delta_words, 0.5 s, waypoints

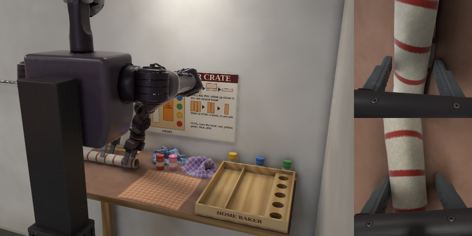R -226 640 1487, -32 94 12, 37 1 93, 63. L -342 640 1535, -20 84 -51, 31 54 78, 60. Base. Camera 672, 0 28 96, 100 0 0

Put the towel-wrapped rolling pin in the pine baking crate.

R right 0 L left 2 up 13 away 1 tipaway 8 tipright 3 open 1 B500500500
